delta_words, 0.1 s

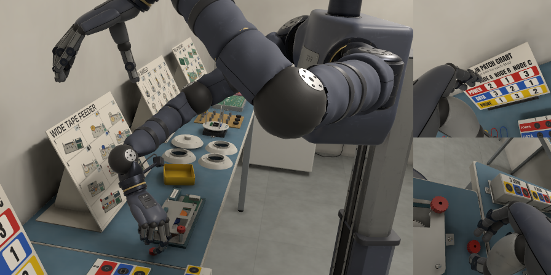R -83 669 1025, -1 100 1, 74 1 -68, 25, tips 15 27 124, 24 67 125, 6 67 125, -10 42 59, -22 40 54. L -168 196 800, 0 100 0, 99 0 10, 96, tips 15 12 123, 21 -106 124, 4 -106 125, -13 -107 122, -28 -104 102. Base. Camera 699, 3 35 94, 100 -7 0

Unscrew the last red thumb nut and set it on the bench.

R right 1 up 14 tipnear 1 cw 23 open 2t500498501i500501501m500500500r500499504l501499504 L right 0 tipaway 0 B500500500
